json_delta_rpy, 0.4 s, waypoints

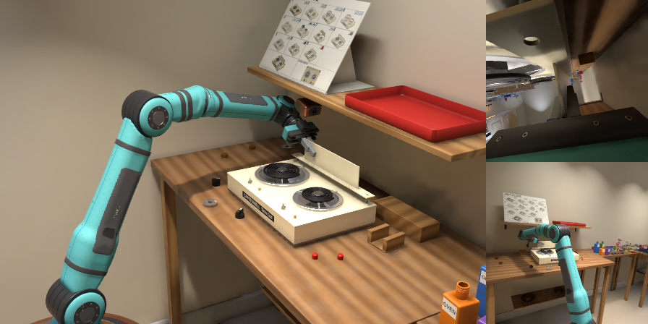R 815 -283 135, -30 -87 -39, 95 -33 0, 3. Base. Camera -628 -1350 826, 67 64 -38, 69 -72 -1

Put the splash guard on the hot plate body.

{"arm": {"position": {"x": -0.6, "y": -2.4, "z": -5.8}, "rotation": {"roll": -0.5, "pitch": 0.1, "yaw": 0.0}, "grip": 0.00}, "base": {"forward": 0.0, "left": -0.1, "turn_left": 0.0}}
